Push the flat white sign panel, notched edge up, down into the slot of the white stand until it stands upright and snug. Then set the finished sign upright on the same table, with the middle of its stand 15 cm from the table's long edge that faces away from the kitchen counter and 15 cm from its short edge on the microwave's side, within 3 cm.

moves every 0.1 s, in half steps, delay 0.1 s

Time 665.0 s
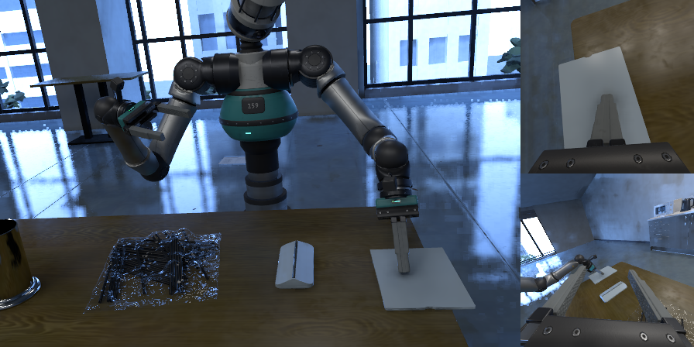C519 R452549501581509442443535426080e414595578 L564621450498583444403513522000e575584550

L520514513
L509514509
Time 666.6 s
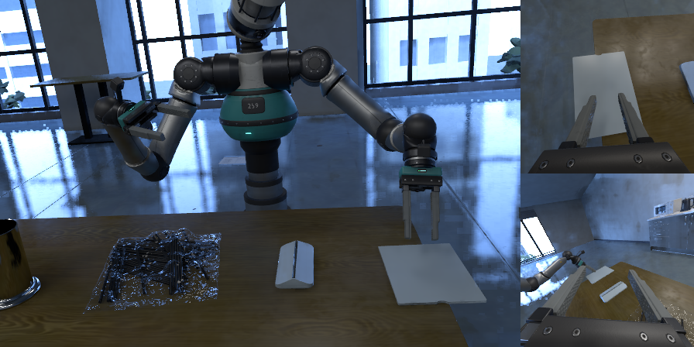C519 R452549501581509442443535426080e414595578 L575609462484580443401490513045e586582561

L528496536496490533500
L530496537496490533500
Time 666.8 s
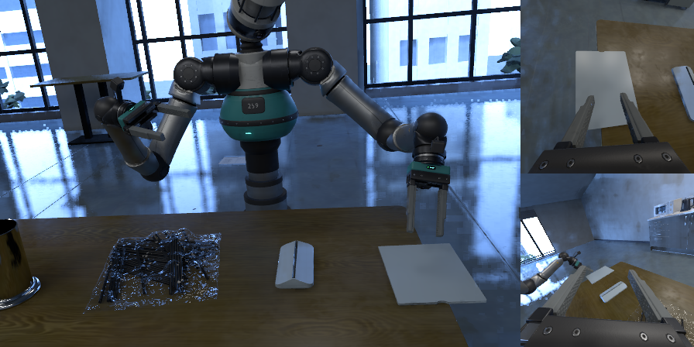C519 R452549501581509442443535426080e414595578 L578609466476577441403477510048e587583566

L528496536496490533500
L528496534498490534500
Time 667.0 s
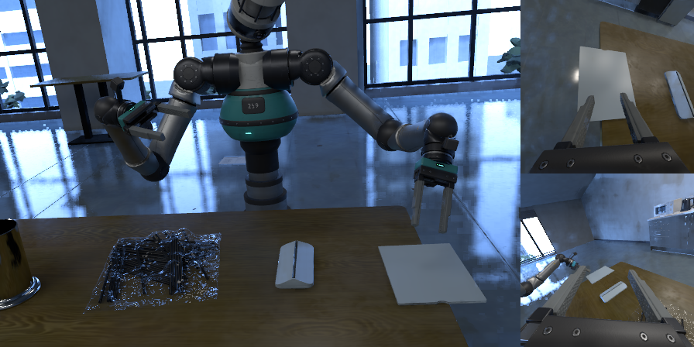C519 R452549501581509442443535426080e414595578 L582608470469572438407465507048e588585571

L530494535496490533500
L530494537496490533500
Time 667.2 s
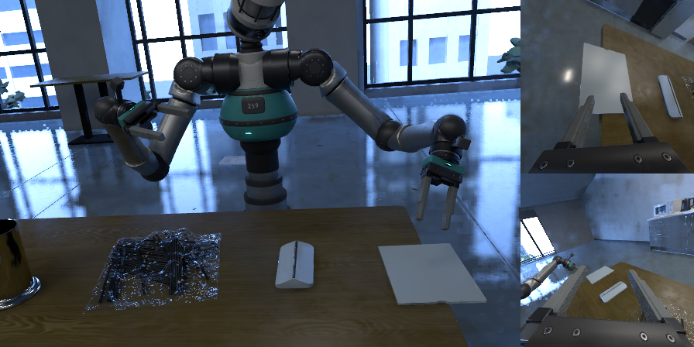C519 R452549501581509442443535426080e414595578 L585608474462567436412453504048e588586575

L530494537496492533500
L530494535496492533500
